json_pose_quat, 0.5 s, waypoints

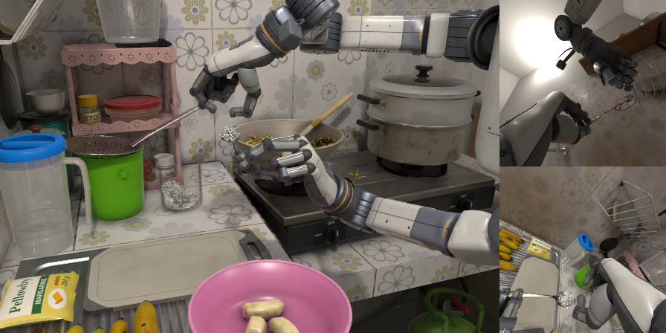R 524 -188 284, 9 -20 -97, 89 -41 17, 10, tips 17 29 106, 18 65 107, 6 43 74, -10 40 66, -21 39 60. L 515 -80 236, 100 -9 -3, -5 -25 -97, 0, tips 15 -40 125, 23 -53 125, 6 -53 125, -10 -43 56, -22 -41 51. Camera 686 485 455, -28 -89 -35, -96 30 0
{"right": {"position": [0.524, -0.188, 0.284], "rotation": [0.112, 0.841, 0.530, -0.015], "gripper": 0.010, "thumb": [0.017, 0.029, 0.106], "index": [0.018, 0.065, 0.107], "middle": [0.006, 0.043, 0.074], "ring": [-0.010, 0.040, 0.066], "little": [-0.021, 0.039, 0.060]}, "left": {"position": [0.515, -0.080, 0.236], "rotation": [0.402, -0.547, 0.462, -0.571], "gripper": 0.000, "thumb": [0.015, -0.040, 0.125], "index": [0.023, -0.053, 0.125], "middle": [0.006, -0.053, 0.125], "ring": [-0.010, -0.043, 0.056], "little": [-0.022, -0.041, 0.051]}}

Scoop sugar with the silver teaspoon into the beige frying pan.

{"right": {"position": [0.523, -0.138, 0.275], "rotation": [0.089, 0.751, 0.649, -0.087], "thumb": [0.018, 0.029, 0.106], "middle": [0.007, 0.043, 0.074], "little": [-0.021, 0.039, 0.059]}, "left": {"thumb": [0.016, -0.051, 0.121], "index": [0.022, -0.049, 0.123], "middle": [0.005, -0.046, 0.121], "ring": [-0.011, -0.043, 0.056], "little": [-0.021, -0.041, 0.051]}}
